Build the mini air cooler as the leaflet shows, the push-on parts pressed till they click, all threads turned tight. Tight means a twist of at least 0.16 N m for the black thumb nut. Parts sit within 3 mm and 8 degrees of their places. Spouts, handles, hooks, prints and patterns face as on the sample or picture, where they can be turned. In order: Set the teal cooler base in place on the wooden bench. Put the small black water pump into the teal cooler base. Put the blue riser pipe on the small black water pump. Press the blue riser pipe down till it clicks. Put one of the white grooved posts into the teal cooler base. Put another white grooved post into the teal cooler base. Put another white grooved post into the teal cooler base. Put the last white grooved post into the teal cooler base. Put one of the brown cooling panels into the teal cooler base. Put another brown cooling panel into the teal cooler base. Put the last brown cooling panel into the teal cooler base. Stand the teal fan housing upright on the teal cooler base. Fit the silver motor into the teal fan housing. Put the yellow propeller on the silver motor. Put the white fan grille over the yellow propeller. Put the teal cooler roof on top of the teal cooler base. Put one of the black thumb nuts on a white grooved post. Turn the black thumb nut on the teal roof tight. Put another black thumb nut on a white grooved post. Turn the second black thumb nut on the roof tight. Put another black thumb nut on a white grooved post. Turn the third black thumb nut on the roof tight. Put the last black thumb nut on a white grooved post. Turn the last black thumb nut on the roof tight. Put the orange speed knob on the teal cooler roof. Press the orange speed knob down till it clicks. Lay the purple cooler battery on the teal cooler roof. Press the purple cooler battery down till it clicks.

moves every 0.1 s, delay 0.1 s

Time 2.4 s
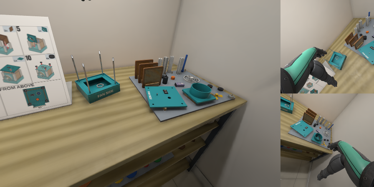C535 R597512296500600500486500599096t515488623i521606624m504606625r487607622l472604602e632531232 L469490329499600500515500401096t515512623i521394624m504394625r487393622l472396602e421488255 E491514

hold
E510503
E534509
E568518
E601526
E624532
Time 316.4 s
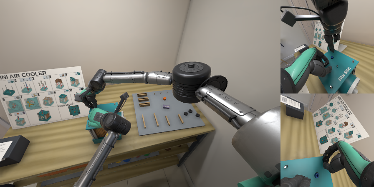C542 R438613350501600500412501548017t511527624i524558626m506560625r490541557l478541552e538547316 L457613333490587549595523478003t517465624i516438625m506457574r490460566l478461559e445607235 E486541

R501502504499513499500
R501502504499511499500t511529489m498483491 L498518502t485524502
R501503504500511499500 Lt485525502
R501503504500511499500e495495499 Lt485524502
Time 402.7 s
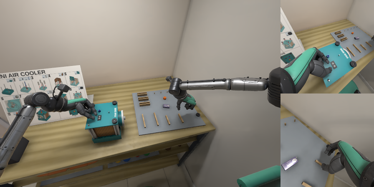C542 R570630361501600499598500522036t515521624i524572626m506573626r490540566l479539560e599543304 L446612332559578478496475403005t515468625i516440625m506456574r490460566l478461559e406592239 E486541

R535509502500521499500
R535509502500520500500
R535510502500520500500
R534511503499519500500 Li493468501
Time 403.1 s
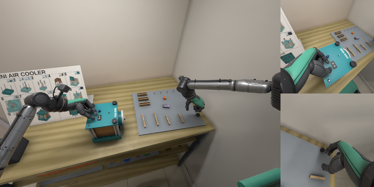C542 R585634361501600499600499493037t515521624i524572626m506573626r490540566l479539560e601545302 L446612333559578478497475403005t515468625i516440625m506456574r490460566l478461559e406592239 E486541

R529514503499516499500
R522516503500512499500 Li492468501
R513515502500508499500
R506512501500504500500
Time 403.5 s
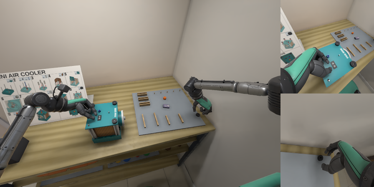C542 R597639361501600499596499471037t515521624i524572626m506573626r490540566l479539560e600548302 L445612333559578478497475403005t515468625i516440625m506456574r490460566l478461559e406592239 E486541

R501507502 Li492467501
hold
hold
Li492467500
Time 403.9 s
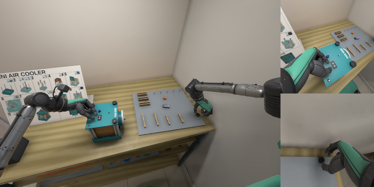C542 R599642361501600499594499467037t515521624i524572626m506573626r490540566l479539560e599550303 L445612333559578478496475403005t515468625i515439625m506456574r490460566l478461559e406592240 E486541

Li492466500
R499502503 Li492467500
R499503503
R499506503
R499509504500501500500
R499511504
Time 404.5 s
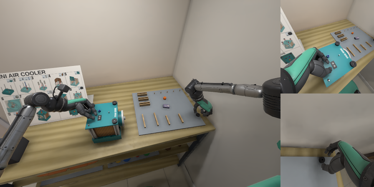C542 R599643361501600499594499467037t515521624i524572626m506573626r490540566l479539560e599550303 L445612333559578478496475403005t515468625i516439625m506456574r490460566l478461559e406592239 E486541

R498511504
R498510503e495502503
R499507503e496500503
R499505503
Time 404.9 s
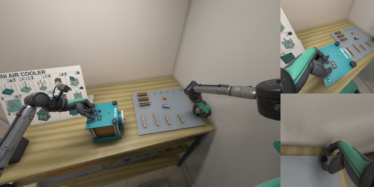C542 R599646362501600499594499466037t515521624i524572626m506573626r490540566l479539560e596552304 L445612333559578478497475403005t515468625i516440625m506456574r490460566l478461559e406592239 E486541

hold
hold
hold
Rt500505500i500494500m500494500
hold
